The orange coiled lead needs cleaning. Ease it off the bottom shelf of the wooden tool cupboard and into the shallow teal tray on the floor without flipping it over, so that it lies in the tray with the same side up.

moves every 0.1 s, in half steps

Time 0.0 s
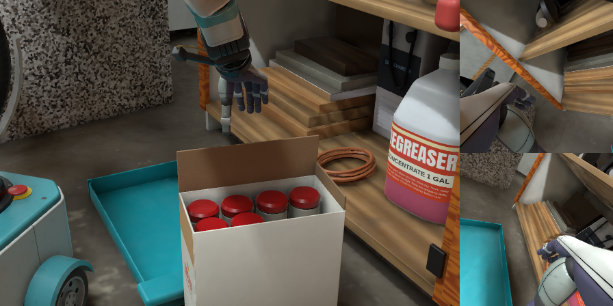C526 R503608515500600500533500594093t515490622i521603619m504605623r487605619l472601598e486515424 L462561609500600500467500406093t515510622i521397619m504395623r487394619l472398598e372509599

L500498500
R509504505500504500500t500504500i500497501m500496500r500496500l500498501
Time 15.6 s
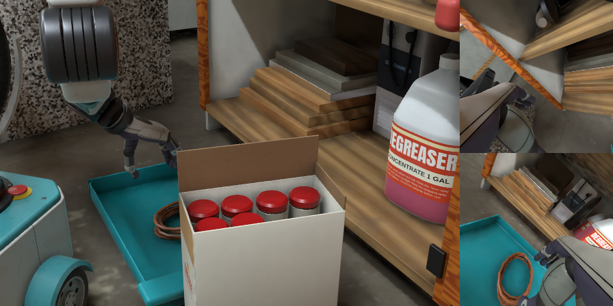C526 R460639524507600504585492552065t515507622i521588623m504588622r487588620l472589604e451551440 L462561609500600500467500406093t515510622i521397619m504395623r487394619l472398598e372509599

hold
hold
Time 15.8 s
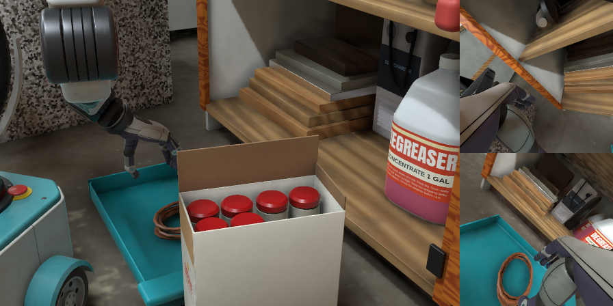C526 R460639524507600504585492552065t515507622i521588623m504588622r487588620l472589604e451551440 L462561609500600500467500406093t515510622i521397619m504395623r487394619l472398598e372509599

hold
hold
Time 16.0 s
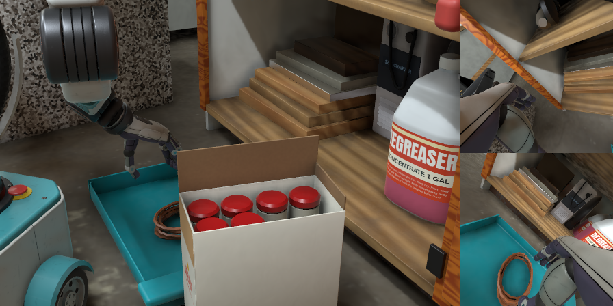C526 R460639524507600504585492552065t515507622i521588623m504588622r487588620l472589604e451551440 L462561609500600500467500406093t515510622i521397619m504395623r487394619l472398598e372509599

done
